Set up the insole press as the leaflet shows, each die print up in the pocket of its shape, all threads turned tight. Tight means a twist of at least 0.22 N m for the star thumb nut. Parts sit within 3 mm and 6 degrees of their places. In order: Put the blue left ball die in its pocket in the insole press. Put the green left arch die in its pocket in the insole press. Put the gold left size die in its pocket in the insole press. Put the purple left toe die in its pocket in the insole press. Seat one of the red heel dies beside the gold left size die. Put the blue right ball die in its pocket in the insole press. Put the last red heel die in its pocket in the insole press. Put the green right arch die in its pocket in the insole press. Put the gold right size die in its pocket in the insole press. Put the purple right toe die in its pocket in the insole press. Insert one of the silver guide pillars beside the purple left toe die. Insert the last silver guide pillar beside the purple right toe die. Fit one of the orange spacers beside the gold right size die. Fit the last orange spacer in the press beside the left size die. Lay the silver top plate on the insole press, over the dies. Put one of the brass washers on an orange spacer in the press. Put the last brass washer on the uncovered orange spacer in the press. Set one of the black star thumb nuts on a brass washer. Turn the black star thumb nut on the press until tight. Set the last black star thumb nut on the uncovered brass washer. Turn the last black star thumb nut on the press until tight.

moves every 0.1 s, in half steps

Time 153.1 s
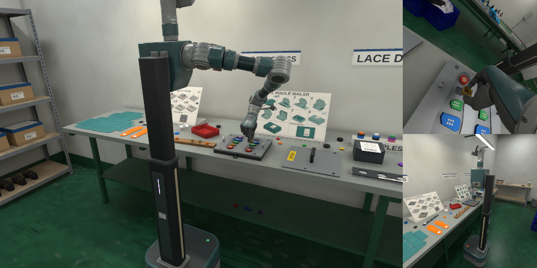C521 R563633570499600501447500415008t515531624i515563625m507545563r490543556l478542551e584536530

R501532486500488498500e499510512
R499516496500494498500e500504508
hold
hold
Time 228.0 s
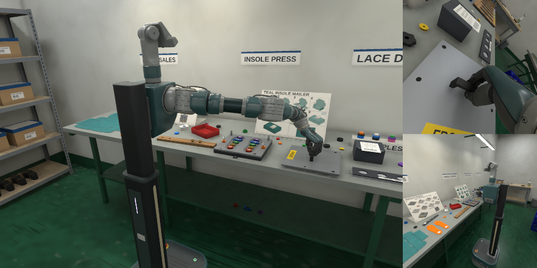C521 R635641537493600499582505443000t515541623i523555625m506550624r490540559l479540554e565567488

R496450499
R498458500l500501498
Rr499501498
R496488499
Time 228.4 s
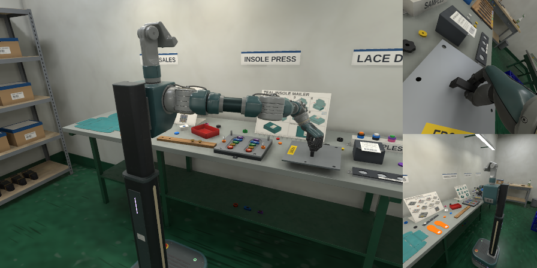C521 R635635536494600499582505443000t515541623i523555625m506550624r490541557l479541551e565565487

hold
Rt501516494r500502499l500501500
hold
hold
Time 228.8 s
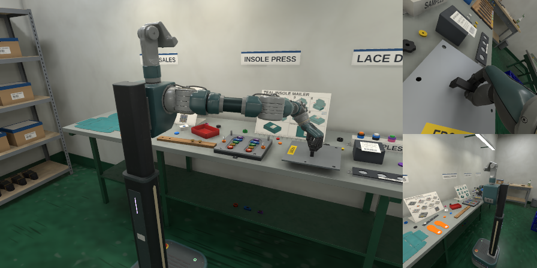C521 R635635537494600499582505443000t515541624i523555625m506550624r490543556l478542551e565565487

R496488499
hold
hold
R494474499
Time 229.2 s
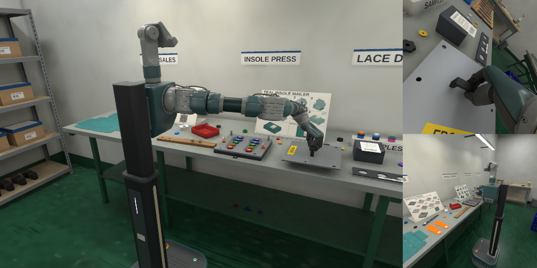C521 R635635537494600499582505443000t515541624i523555625m506550624r490543556l478542551e565565487

R490458498500496500500
R479440495500490500500
R466430495500486500500
R450426493500478500500
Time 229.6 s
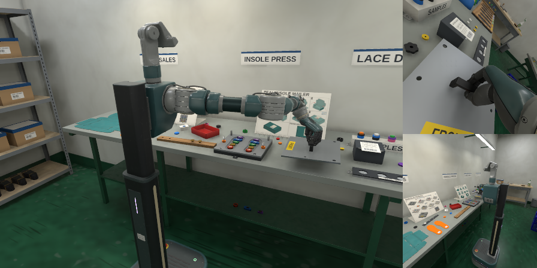C521 R631626536493600498585505448000t515541624i523555625m506550624r490543556l478542551e564563481

R438428495500468500500
R433438496500464500500
R434446502500464500500
R434456510500464500500
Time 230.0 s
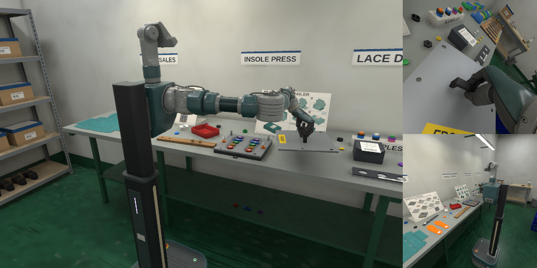C521 R619614535494600497595504469000t515541624i523555625m506551624r490543556l478542551e559560469

R436464519500464500500
R438470529500464500500
R438474540500464500500
R435478545500464500500
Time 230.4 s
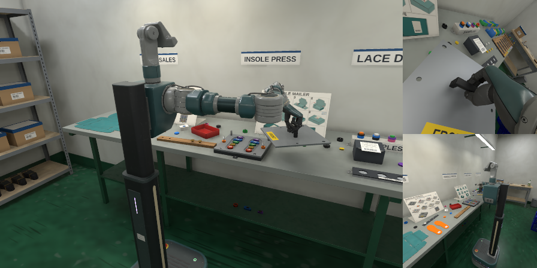C521 R606609541496600495600504495000t515541624i523555625m506550624r490543556l478542551e556559464

R432482549500464500500
R425486551500464500500t501516493i498491496m500494497
R421486552500466500500
R419488550500466500500
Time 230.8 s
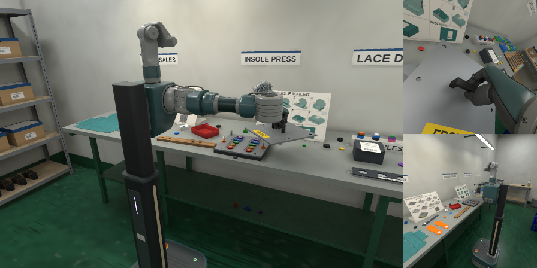C521 R592608552497600494598504521000t515541624i523554624m506550624r490543556l478542551e557559466

R420490548500464500500
R420494546500464500500i499493498
R422494546500464500500
R426496547502464500500
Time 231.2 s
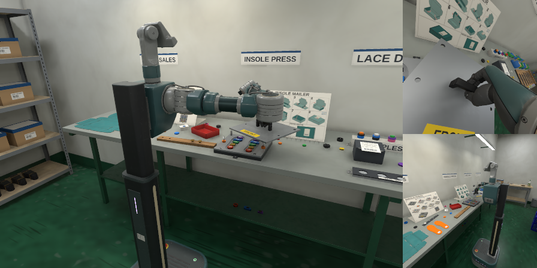C521 R576609562499600493589504546000t515541623i524555625m506551624r490543556l478542551e559560470

R432500547502464500500
R437504546500464500500
R443508545500466500500
R449514544500468500500
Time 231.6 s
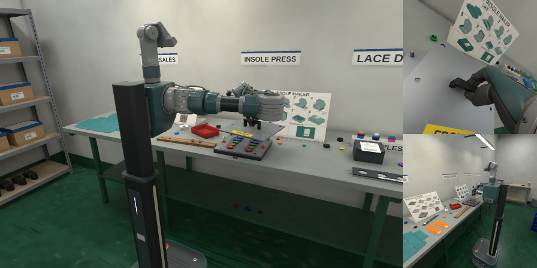C521 R563611572500600493574505567000t515541623i524555625m506551625r490543556l478542551e562562477

R457520540500468500500
R465526531502474500500e508494520
R474530523502480498500e505492515
R485526513502488498500e502498509
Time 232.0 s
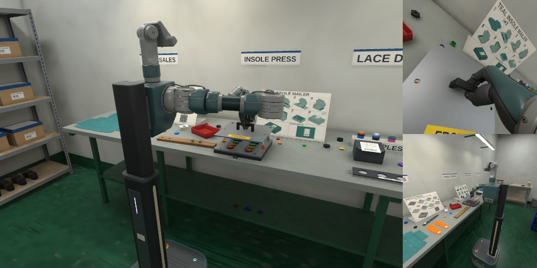C521 R556617579501600493561505579000t515541623i524555625m507551625r490543556l478542551e564562482

R491522504e501504506
R496506501
R496496501
hold
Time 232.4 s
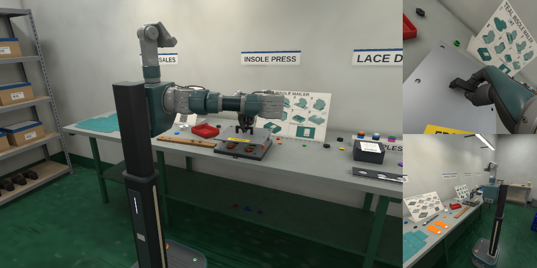C521 R555622580502600493558504581000t515542623i524555625m507551625r490543556l478542551e564562483

hold
hold
R496496499
R496500499500500502500
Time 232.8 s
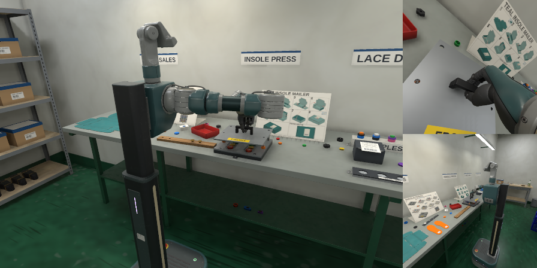C521 R555623580502600493558504581000t515542623i524555625m507551625r490543556l478542551e564563483

R496502499
R496502501502500500500
R496502501502500500500
R496498499
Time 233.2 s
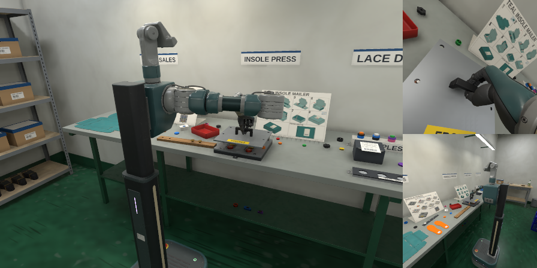C521 R555625580500600494558505581000t515541623i524555625m507551625r490543556l478542551e564563484

R498496500
R496498499
R496500499
R496502499
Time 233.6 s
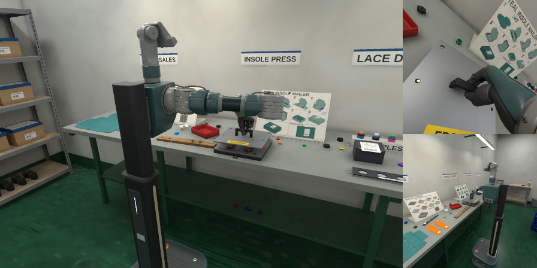C521 R555627580500600493558505581000t515541623i524555625m507551625r490543556l478542551e564564484

R498502500
R496502499
R496504499
R496502501
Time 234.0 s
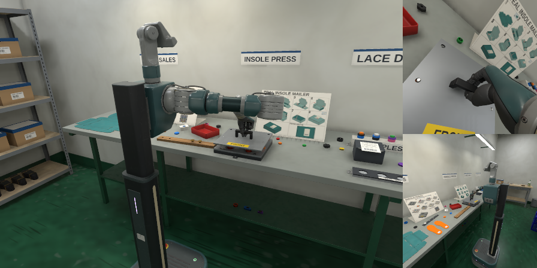C521 R555629580500600494558505581000t515541623i524555625m506551625r490543556l478542551e564564484

R496498499
hold
hold
hold
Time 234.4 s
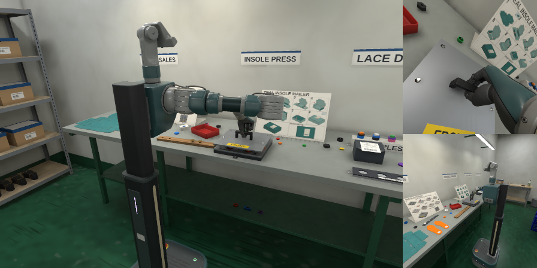C521 R555630580500600494558505581000t515541623i524555625m507551625r490543556l478542551e564564484

hold
hold
R496498499
R496506499
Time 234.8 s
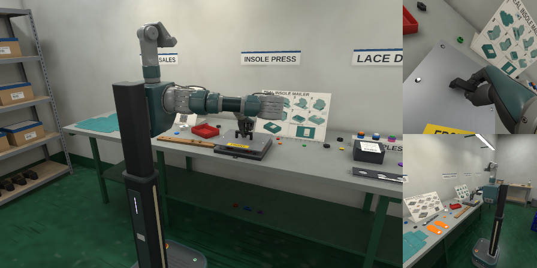C521 R555631580500600494558505581000t515541623i524555625m507551625r490543556l478542551e564564484

R496510499
R496514499t501512496i498493498m499495498
R494508499t501504499i499498499m500498499
Rt500499500i500501500m500501500
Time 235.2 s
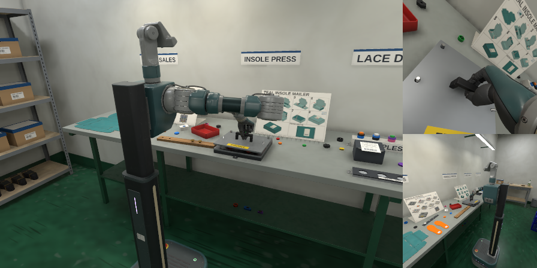C521 R555634581500600494558504581000t515542623i523556625m506551625r490543556l478542551e564565485

Rt500498500
Rt500497500i500501500m500502500
Rt500497500i500502499
R497502497t500493500i500505499m500507499r500499501l500499501
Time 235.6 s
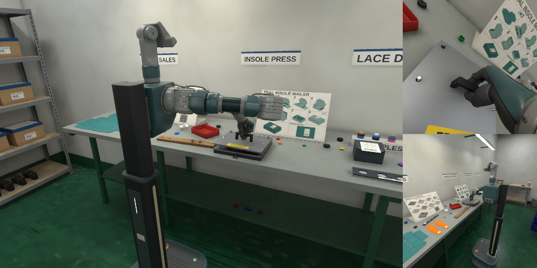C521 R555634580500600494558505581002t515539623i524558625m507554625r490543556l478542551e564565485

Rt500488501i500512500m500514500r500499502l500500503
Rt500485501i500513500m500517500r500498506l500499503
Ri500508501m500511501r500499504l501498506
Rr500499506
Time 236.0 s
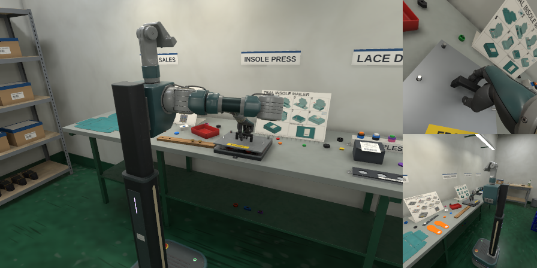C521 R555634580500600494558505581032t515525624i524571625m507571625r490541561l478540555e564565485

Rr500499505l500500503
R496494499r500499503l500500502
R496478499r500500502
R498460500r500500501
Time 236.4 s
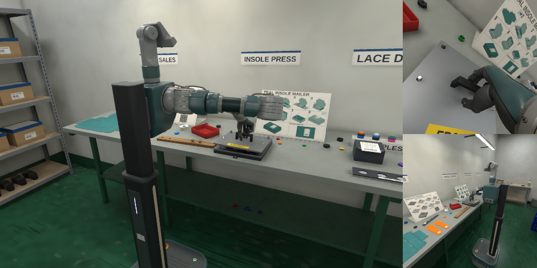C521 R555632580500600494558505581034t515522624i524572626m507572625r490540565l478539559e564565485

R498448500
R494444501t500499500m500501500
R480454506500492500500
R464468517500482500500
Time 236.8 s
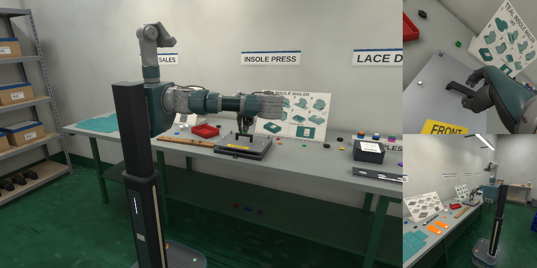C521 R553622581501600494556505583035t515522624i524572626m507572626r490540566l478539559e564563484

R436472529502466500500
R411470540502452500500
R393474542504444501500e507496551
R384482542504440501500i500501500e508496557
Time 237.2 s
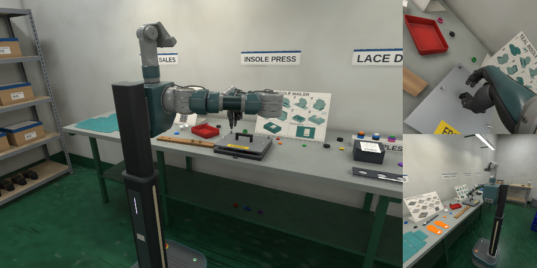C521 R537617588502600496528504596036t515522624i524572626m507573626r490540566l478539559e566563492

R381492537504440501500e507498561
R378500533503438503500
R377510528502438502500
R378514524502438502500
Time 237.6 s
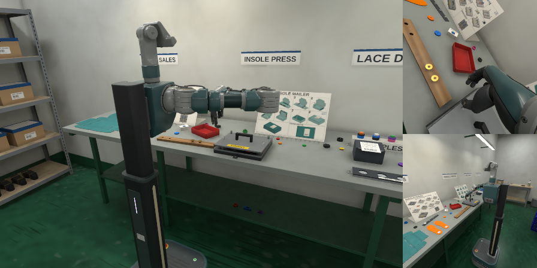C521 R515616595502600499489502599036t515522624i524573626m507573626r490540566l478539559e567564508

R380520523502436502500
R387524522502434502500e485510587
R403530522501436504500
R420534519501442504500
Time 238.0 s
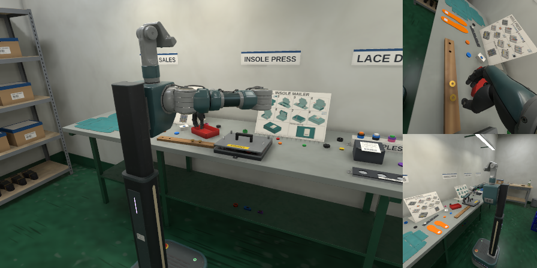C521 R489621601501600500440501580036t515522624i524573626m507573626r490540566l478539559e564566526

R442538514502456502500
R459542509502470500500
R476540505500482500500
R487534501500490500500
